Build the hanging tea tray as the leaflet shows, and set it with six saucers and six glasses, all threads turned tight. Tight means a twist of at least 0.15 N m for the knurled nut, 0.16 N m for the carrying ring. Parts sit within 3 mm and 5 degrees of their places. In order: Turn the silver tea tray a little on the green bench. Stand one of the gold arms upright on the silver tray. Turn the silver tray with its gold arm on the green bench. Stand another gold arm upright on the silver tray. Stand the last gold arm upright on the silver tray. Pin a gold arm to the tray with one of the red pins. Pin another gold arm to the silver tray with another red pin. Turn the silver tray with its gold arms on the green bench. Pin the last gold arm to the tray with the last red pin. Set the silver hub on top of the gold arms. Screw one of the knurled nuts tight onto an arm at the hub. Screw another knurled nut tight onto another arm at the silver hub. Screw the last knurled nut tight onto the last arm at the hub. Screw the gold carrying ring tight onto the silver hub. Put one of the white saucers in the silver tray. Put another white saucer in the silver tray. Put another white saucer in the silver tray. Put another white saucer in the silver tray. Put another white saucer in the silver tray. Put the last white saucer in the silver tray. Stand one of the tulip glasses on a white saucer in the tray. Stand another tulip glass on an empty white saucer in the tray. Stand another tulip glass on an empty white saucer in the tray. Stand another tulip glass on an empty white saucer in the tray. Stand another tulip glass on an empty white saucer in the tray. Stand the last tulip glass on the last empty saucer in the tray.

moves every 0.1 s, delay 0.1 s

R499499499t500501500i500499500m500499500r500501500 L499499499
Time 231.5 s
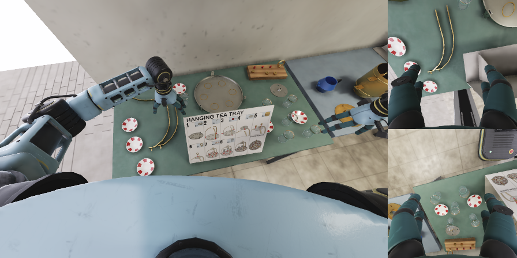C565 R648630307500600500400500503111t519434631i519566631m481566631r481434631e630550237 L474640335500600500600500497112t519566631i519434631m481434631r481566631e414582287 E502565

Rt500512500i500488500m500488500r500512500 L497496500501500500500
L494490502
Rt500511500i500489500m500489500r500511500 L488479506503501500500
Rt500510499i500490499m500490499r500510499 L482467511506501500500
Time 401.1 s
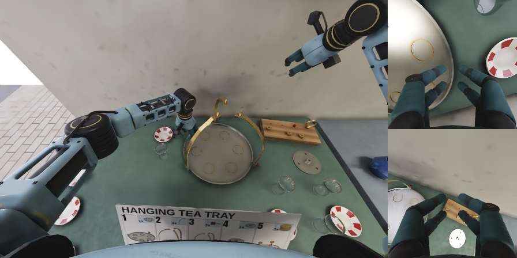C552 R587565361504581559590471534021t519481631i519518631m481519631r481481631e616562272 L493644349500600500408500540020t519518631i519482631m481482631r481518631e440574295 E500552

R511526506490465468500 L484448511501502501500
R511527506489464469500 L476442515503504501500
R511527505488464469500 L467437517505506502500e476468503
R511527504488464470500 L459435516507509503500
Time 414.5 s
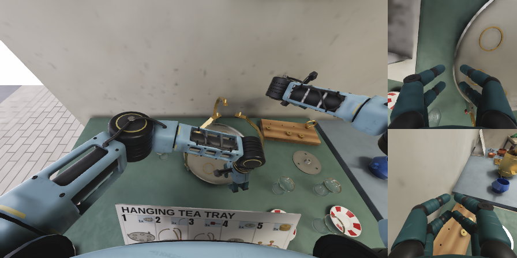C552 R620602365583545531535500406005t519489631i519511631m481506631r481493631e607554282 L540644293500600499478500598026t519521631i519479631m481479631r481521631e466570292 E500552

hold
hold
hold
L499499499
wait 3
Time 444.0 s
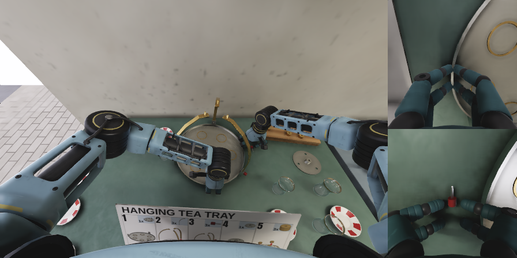C552 R573661343500600500401500488023t519480609i519520609m481520609r481480609e603566284 L521655291500600500502500600000t519507630i519494631m481494630r481508631e449572295 E500552

hold
hold
R500500499
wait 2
R499500498
R499501498
hold
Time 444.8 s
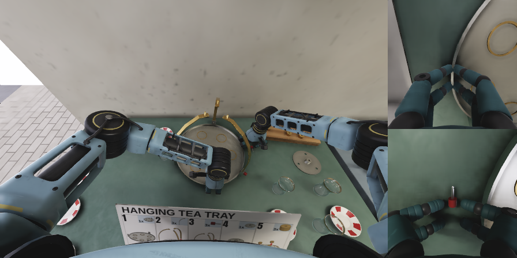C552 R574661343500600500401500488023t519480609i519520609m481520609r481480609e603567284 L521655291500600500502500600000t519507630i519494631m481494630r481508631e449572295 E500552

R499500499
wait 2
Rt500504500i500495500m500495500r500505500
hold
Rt500504500
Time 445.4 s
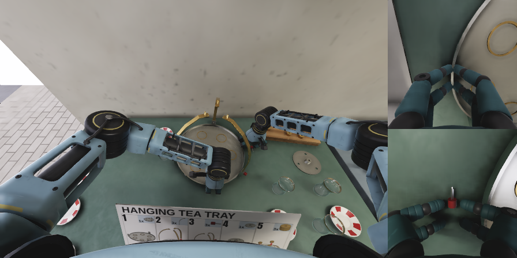C552 R574662343500600500401500488022t519481609i519519609m481519609r481481609e603567284 L521655291500600500502500600000t519507630i519494631m481494630r481508631e450572295 E500552

Rt500504500i500495500m500495500r500505500
Rt500504500i500496500m500495500
Rt500504501i500496501r500504501
Rt500500501i500500501m500495501r500504501
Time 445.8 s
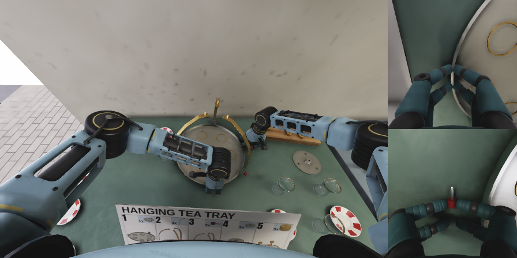C552 R574662343500600500401500488009t519487609i519513609m481512609r481488609e603567284 L521655291500600500502500600000t519507630i519494631m481494630r481508631e450572295 E500552

R499500499i500501500m500495500r500505500
Rm500495500r500505500
Rt500499500m500495500r500505500
Rt500501499i500498499m500499499r500501499
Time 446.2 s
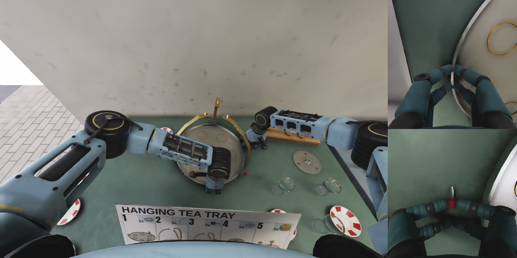C552 R574662343500600500401500488010t519487609i519513609m481507609r481493609e603567284 L521655291500600500502500600000t519507630i519494631m481494630r481508631e450572295 E500552

Rt500503498i500495497m500498497r500502497
hold
R500499499t500503499i500496498
hold
R500499499m500498499
R499500499
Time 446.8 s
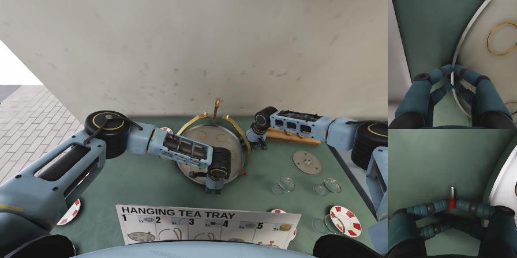C552 R574662343500600500401500488008t519488608i519512608m481506607r481493607e603567284 L521655291500600500502500600000t519507630i519494631m481494630r481508631e450572295 E500552

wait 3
R499498499
R499496499
R499493499
R499491499
hold
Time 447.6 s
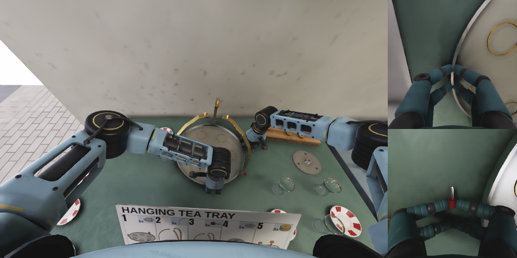C552 R574661343500600500401500488008t519488608i519512608m481506607r481493607e603567283 L521655291500600500502500600000t519507630i519494631m481494630r481508631e450572295 E500552

hold
hold
R500498499
Li499539464m499531478r499464472
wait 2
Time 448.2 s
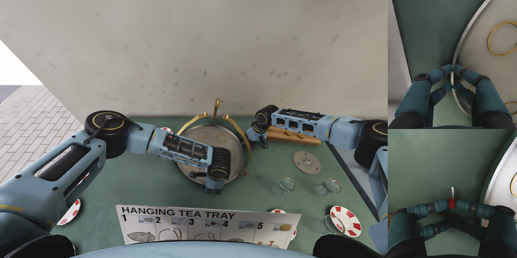C552 R574659343500600500401500488008t519488608i519512608m481506607r481493607e604566283 L521655291500600500502500600000t519507630i519494631m481494630r481508631e449572295 E500552

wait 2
R501499498500504499500
R503499497500509499500
R506499496500517500500
R509499495500525500500
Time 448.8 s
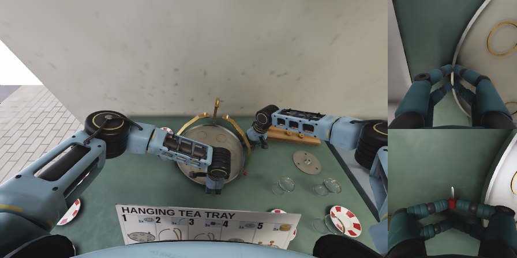C552 R574659343500600500400500493008t519488608i519512608m481506607r481493607e604566283 L521655291500600500502500600000t519507630i519494631m481494630r481508631e450572295 E500552

R512499493500532500500
R515499491500538500500
R516499490500541500500e510497491
R517499490500543500500e509496492
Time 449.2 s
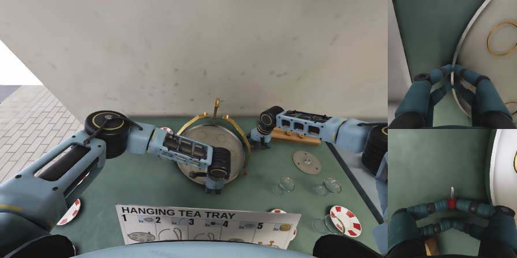C552 R578659341500600500403500523008t519488608i519512608m481506607r481493607e606566281 L521655291500600500502500600000t519507630i519494631m481494630r481508631e449572295 E500552

R516499490500543500500
R516499488500543500500
R515499487500544500500
R515499487500544500500
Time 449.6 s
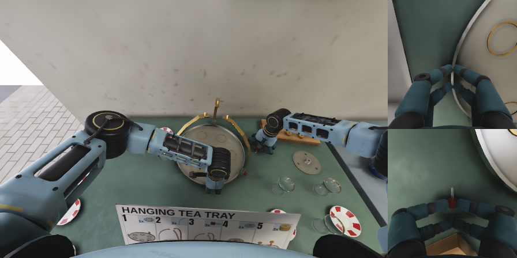C552 R584660338500600500429500570008t519488608i519512608m481506607r481493607e610565278 L521655291500600500502500600000t519507630i519494631m481494630r481508631e449573295 E500552

R514499487500544500500
R513499487500543500500
R511499487500543500500e508496491
R508499487500543500500
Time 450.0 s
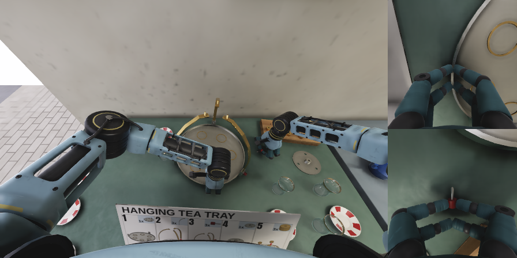C552 R588660334500600500465500594008t519488608i519512608m481506607r481493607e614565274 L521655291500600500502500600000t519507630i519494631m481494630r481508631e449573295 E500552

R505498489499543500500
R503499490499542500500 Li499539464m499530479r499464472
R501500492500538500500
R499501493500533499500
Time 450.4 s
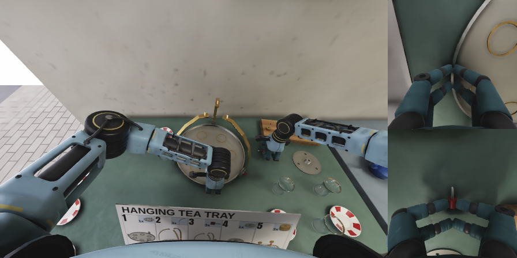C552 R591660331500600499518501598008t519488608i519512608m481506607r481493607e616564271 L521655291500600500502500600000t519507630i519494631m481494630r481508631e449573295 E500552

R498502495500524500500
R498502496500516500500
R499503497500509500500
hold
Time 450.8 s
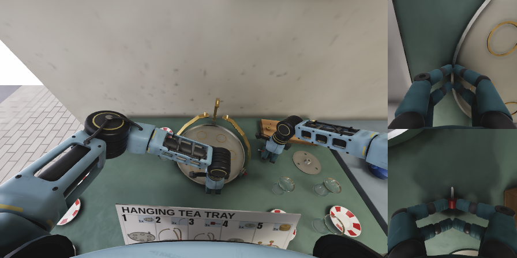C552 R591661329500600499544501590008t519488608i519512608m481506607r481493607e616564270 L521655291500600500502500600000t519507630i519494631m481494630r481508631e449573295 E500552

hold
R499500499
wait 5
R499500499
R499500499501500500500
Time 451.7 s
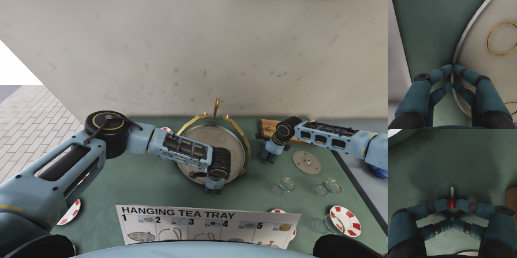C552 R591661329500600499546501589008t519488608i519512608m481506607r481493607e616564270 L521655291500600500502500600000t519507630i519494631m481494630r481508631e449573295 E500552

R499501499
hold
R499501499
hold
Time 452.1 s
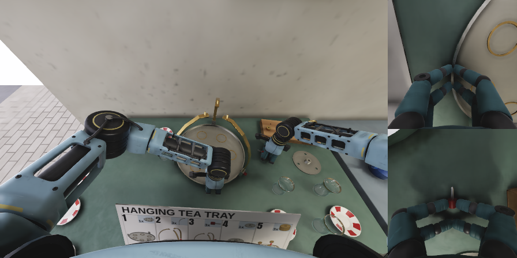C552 R591662329500600500546500589008t519488608i519512608m481506607r481493607e616565270 L521655291500600500502500600000t519507630i519494631m481494630r481508631e449573295 E500552

hold
Ri500497499m500499499r500501499
Rt500501500i500499500m500499500r500501500
Rt500499500i500501500m500501500r500499500
Rt500496500i500504500m500503500r500497500
Rt500494500i500506500m500506500r500495500
Rt500490500i500510500m500512500r500489500
Rt500490501i500510501m500511501r500490501
Rt500492501i500509501r500492501
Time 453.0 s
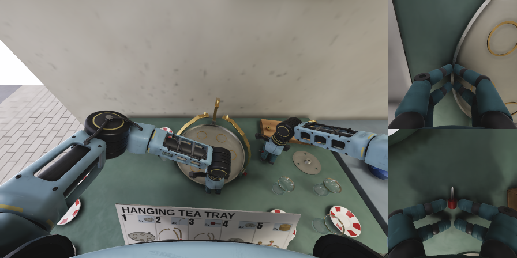C552 R591662329500600500546500589018t519483608i519517608m481512608r481488608e616565270 L521655291500600500502500600000t519507630i519494631m481494630r481508631e449573295 E500552

Rt500495501i500507501
Rt500500502i500501502
Rt500502499i500496499m500496498r500503498
Rt500507497i500489495m500491495r500509495
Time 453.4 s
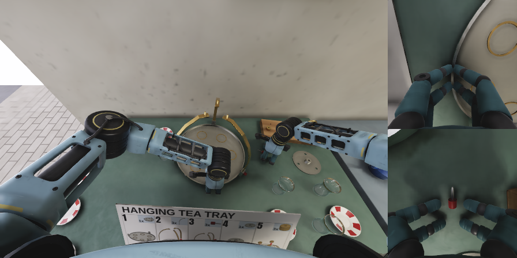C552 R591662329500600500546500589031t519476609i519524609m481519609r481481609e616565270 L521655291500600500502500600000t519507631i519494631m481494630r481508631e449573295 E500552

Rt500510494i500484491m500486491r500514491
R499499499501500499500i500487493m500489493r500511493
Rt500499502i500505504m500508504r500492504
Ri500509507m500512507r500488507
